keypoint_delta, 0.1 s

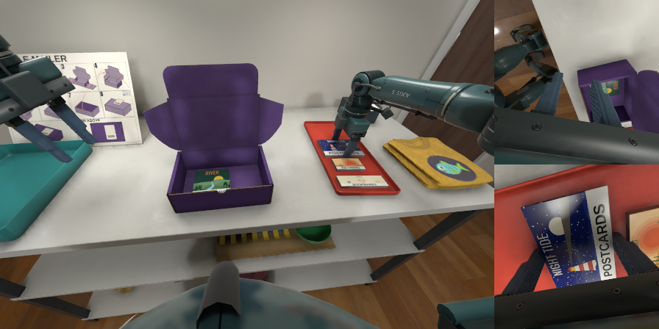R 323 375 509, 0 100 0, 1 0 -100, 90. L -293 184 251, 20 98 4, 33 -10 94, 37. Base. Head -6 42. Camera 1192, 0 67 74, 100 0 0

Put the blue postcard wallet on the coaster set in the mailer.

R500500500500500495500500504 B500500500
